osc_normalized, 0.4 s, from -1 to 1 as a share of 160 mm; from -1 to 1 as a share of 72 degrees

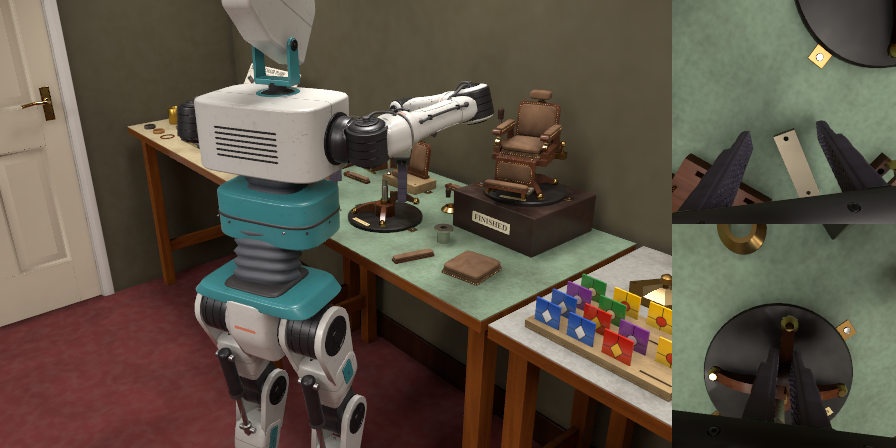R 479 -130 70, 0 1 -100, -94 -35 0, 13. L 537 128 58, 0 0 -100, -93 -36 0, 76. Base. Camera -1134 -848 753, 79 46 -40, 49 -87 -4

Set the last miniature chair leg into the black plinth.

[0.002, 0.004, -0.060, 0.000, 0.000, 0.000, 1.00, 0.000, 0.000, 0.000, 0.000, 0.000, 0.000, -0.18, 0.000, 0.000, 0.000]
